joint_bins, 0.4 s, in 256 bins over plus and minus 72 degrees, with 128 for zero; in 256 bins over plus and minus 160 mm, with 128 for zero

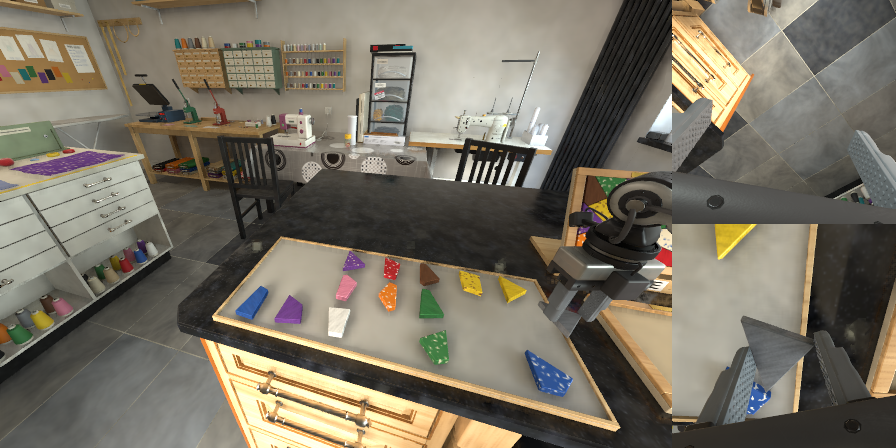R joints 93 115 -90 118 -90 93 26, 231 -507 72, 0 -1 -100, -39 -92 0, 49. L joints 15 141 34 99 -24 115 -145, 218 263 433, 0 0 -100, 0 100 0, 110. Torso joints 450. Base. Head -23 31. Camera 123 -35 412, 79 -34 -51, -39 -92 0

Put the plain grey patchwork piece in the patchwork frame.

129 146 129 122 127 130 51 103 128 128 128 128 128 128 128 255 129 128 128 128 128 128
